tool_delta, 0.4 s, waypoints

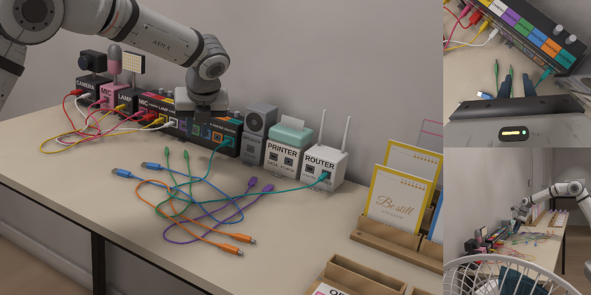R -24 433 1043, -7 88 46, 99 -1 17, 24. Camera 508, 3 41 91, 100 -8 0

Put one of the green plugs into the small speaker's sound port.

R509482514502501497500
